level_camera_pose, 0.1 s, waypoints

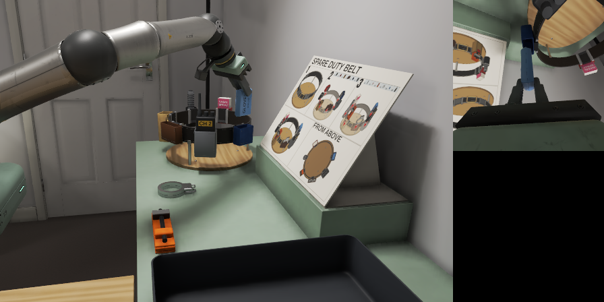R 55 182 1114, 46 76 46, -67 -4 74, 21. Camera 434, 1 32 95, 100 -2 0
R514546529546576546433496574021

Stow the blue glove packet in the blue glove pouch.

R514547531546576546434495575011
